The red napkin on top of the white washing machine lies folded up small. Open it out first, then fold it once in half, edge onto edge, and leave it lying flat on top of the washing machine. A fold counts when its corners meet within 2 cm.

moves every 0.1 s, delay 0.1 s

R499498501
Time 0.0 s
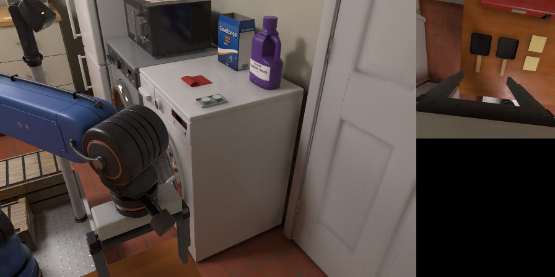C532 R474626342501600501412501453128

R500497508
R500495518
R501492531
R501490541
R502489550
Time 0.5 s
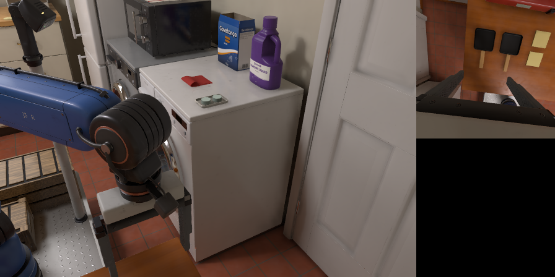C532 R474625351500600501412501453128

R502488555
R503488557
R502488557
R502488557
R502488558
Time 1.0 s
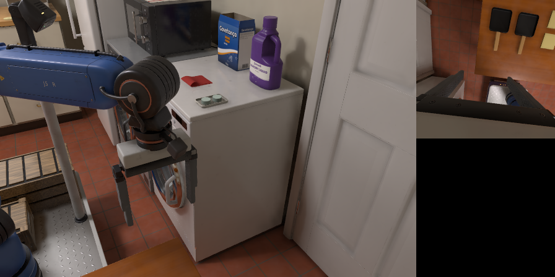C532 R476620379500600500412500453128

R503488558
R503488557
R502488557
R502488557
R502489558
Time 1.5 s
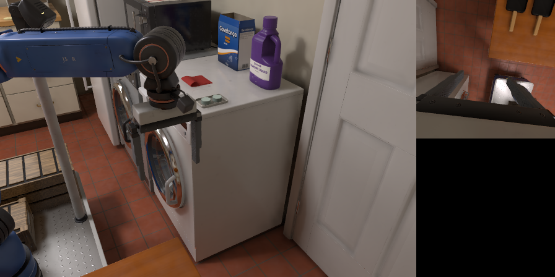C532 R478615409500600500412500453128

R502490558502501500500
R502492559503501500500
R502494559504501500494
R502495559505502500500
R502496559506502501500
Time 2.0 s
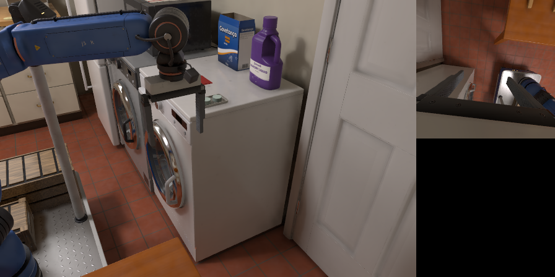C532 R479611439500600503411501455128

R502497559506502501500
R503498559506502501500
R502497560506503501494
R502497560506503501500
R502497560506502500500
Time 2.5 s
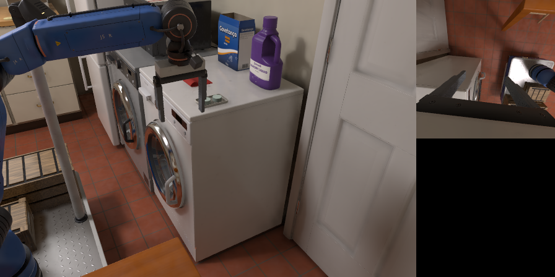C532 R481610470498599513409503459116

R503498559506502500494
R502497559506502501500
R502497560506503501500
R502497560506503501500
R502496560506502501495
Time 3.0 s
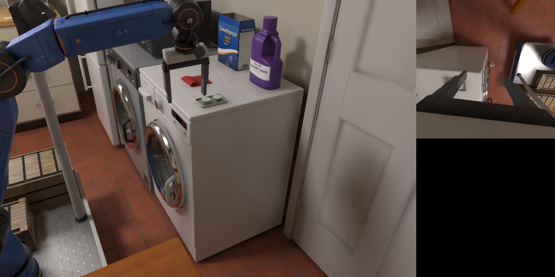C532 R483610500498598522407506463110

R503497559506502501500
R502497559506502501500
R502497559506502501500
R502497560506503500494
R502497560506503500500
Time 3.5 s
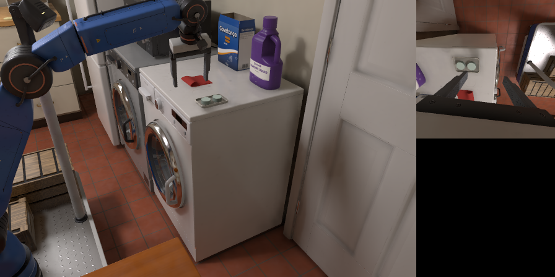C532 R485609531496595530406507467099

R502497560506502501500
R502497560506502501500
R502497560506502501494
R501496559506502500500
R502497559506503501500
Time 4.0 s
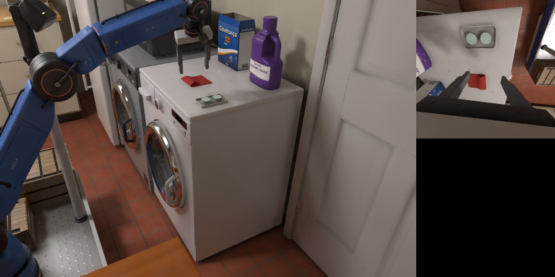C532 R487608561497592539404508472093

R502497556506503501500
R502497551505502501497
R501497541505501500500
R501498529504501500500
R500497516
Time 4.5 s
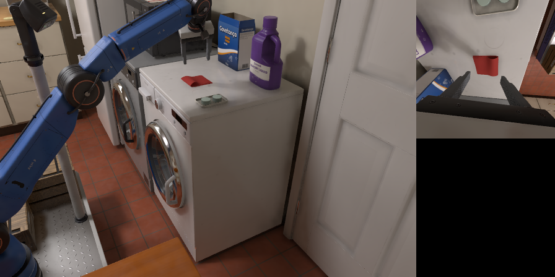C532 R488608586497588547403509477090

R499498508
hold
hold
hold
hold
hold
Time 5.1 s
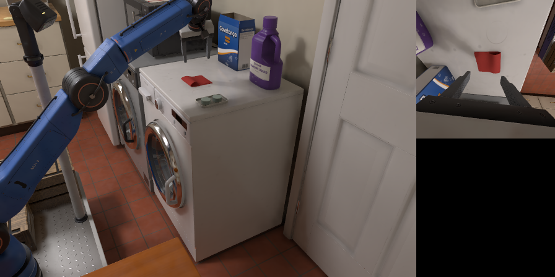C532 R488608590497588548403509477090

R499497500
R498496500
hold
hold
R499499500
R498500501499500500494
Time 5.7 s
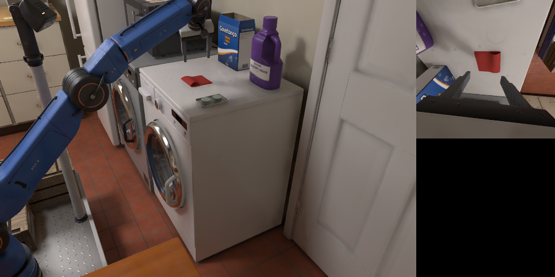C532 R488607589497588548403509477090

R494506505498498500500
R488514511496495499484
R483522516493492498500
R479527520491491498481
R478530521491491499500
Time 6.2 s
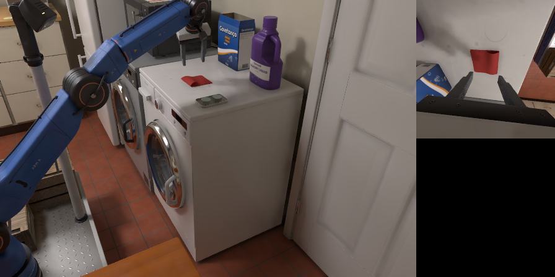C532 R483614594495591541405509469064

R480528517491491499500
R486525511492493500500
R492523507494496502500
R496518502495498503500
R498515501496498503500
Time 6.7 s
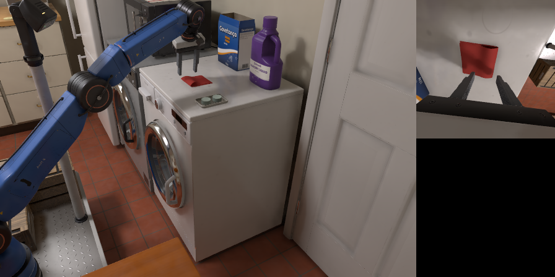C532 R477628601490596528410503457064

R499508500
hold
hold
hold
R499499500
R498499500
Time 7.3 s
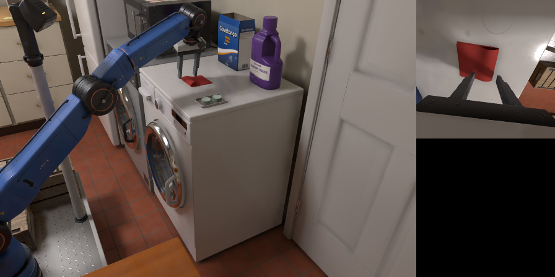C532 R477632601488596525410500456064

hold
R499499500
R499500500
R499500500
R499500500
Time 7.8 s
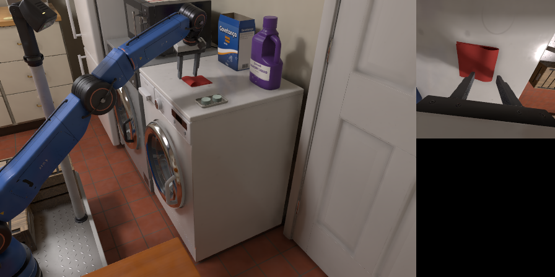C532 R477632601488596525410500456064

hold
hold
R498499500
R498500500
hold
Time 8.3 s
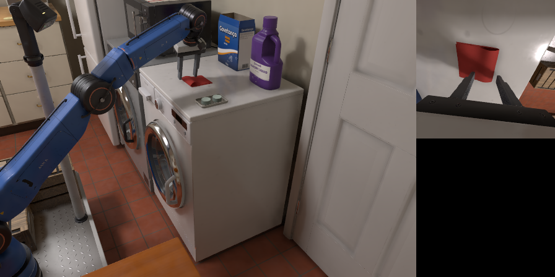C532 R477633601488596525410500456064

R499500500
hold
R499499500
R499499500
hold
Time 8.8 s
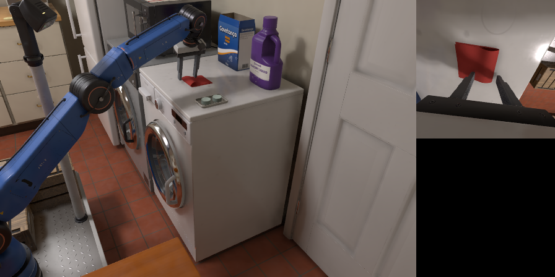C532 R477634601488596525410500456064

R499499501
R499500501
hold
R498499500
R498499500
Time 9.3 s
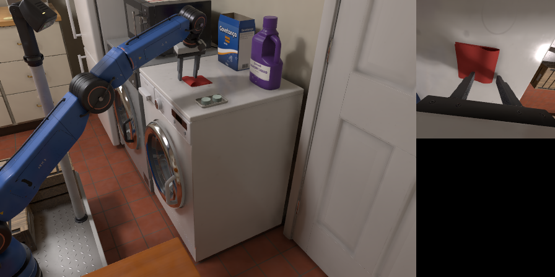C532 R477634601488596525410500456064

R499500500
hold
R499500500
hold
R498499500
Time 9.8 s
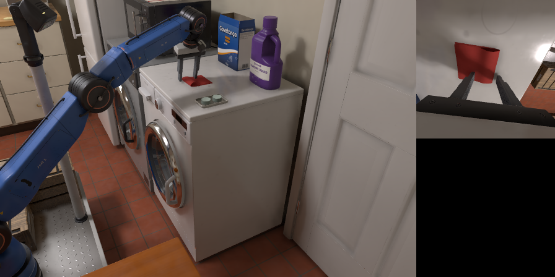C532 R477635601488596525410500456064

R499499500
R499500500
hold
R499498500
hold
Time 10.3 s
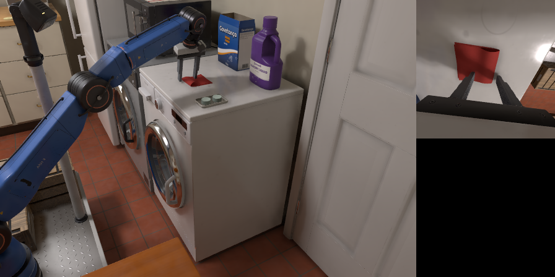C532 R477635601488596525410500456064

hold
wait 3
R496499499499500500486
R494499497499500500474
R492498497
R493499497500500500461
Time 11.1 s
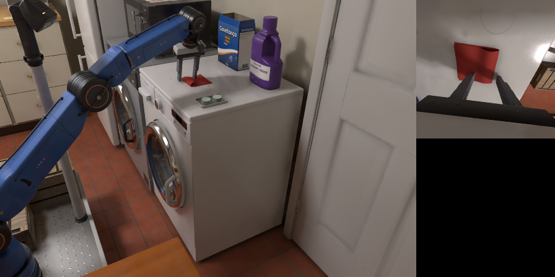C532 R476635601488596524410500456064

R493499498
R493499497500500500490
R493498497500500500490
R494498497500500500497
R495498499
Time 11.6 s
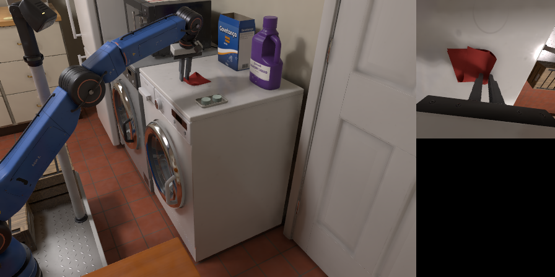C532 R473635599488596525410500456016

R497499500
hold
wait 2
R497499496499503499500
R495500491498506499500
R492499484497509499500
